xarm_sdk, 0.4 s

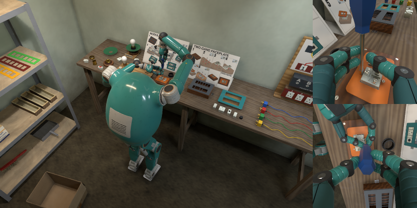R 495 63 1036, 1 1 -100, 100 -2 1, 14, tips 0 -15 145, 12 17 146, -12 15 146. L 492 68 914, 37 -87 -33, -92 -39 -1, 7, tips 0 10 145, 12 -13 147, -12 -15 147. Base. Camera -874 -666 2171, 59 34 -73, 50 -87 0
right.set_servo_cartesian([494.6, 63.4, 1036.0, 179.3, -0.7, 89.1])
right.set_gripper_position(94)
right.move_thumb(0.0, -15.3, 145.1)
right.move_index(11.5, 17.1, 146.1)
right.move_middle(-11.5, 14.6, 145.8)
left.set_servo_cartesian([491.7, 67.9, 914.0, -178.2, -70.6, -68.6])
left.set_gripper_position(48)
left.move_thumb(0.0, 10.2, 145.3)
left.move_index(11.5, -12.8, 147.0)
left.move_middle(-11.5, -15.2, 147.0)
base.move(0.0, 0.0, 0.0)

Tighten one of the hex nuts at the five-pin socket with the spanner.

right.set_servo_cartesian([494.7, 63.4, 1035.9, 179.3, -0.8, 89.1])
right.set_gripper_position(3)
right.move_thumb(0.0, -3.4, 140.3)
right.move_index(11.5, 4.1, 141.1)
right.move_middle(-11.5, 9.1, 143.6)
left.set_servo_cartesian([491.1, 67.4, 913.9, -178.3, -70.6, -68.6])
left.set_gripper_position(0)
left.move_thumb(0.0, 4.9, 143.4)
left.move_index(11.5, -9.0, 145.2)
left.move_middle(-11.5, -10.4, 145.6)
base.move(-0.1, -0.2, 0.0)
